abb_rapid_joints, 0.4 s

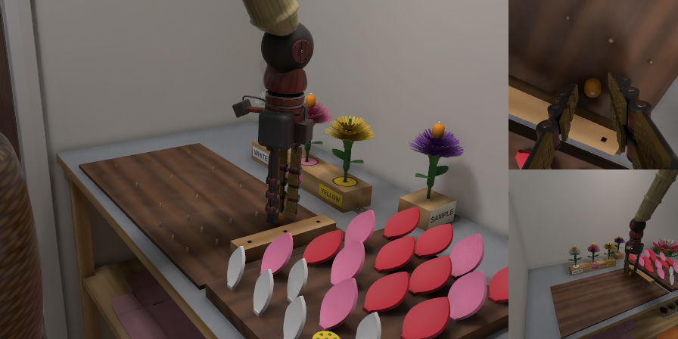R joints 23 32 37 83 1 29 57, 566 -224 50, 0 0 -100, 99 16 0, 36. Torso joints 267. Camera -208 -734 489, 75 55 -37, 60 -80 3
MoveAbsJ [22.8,31.7,36.6,82.9,0.5,28.7,57.5], vmax, fine, tool0;
g_MoveTo 36.2;
Set_torso [266.7];

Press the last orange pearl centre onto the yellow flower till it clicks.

MoveAbsJ [22.9,32.6,36.8,82.5,0.6,28.1,57.8], vmax, fine, tool0;
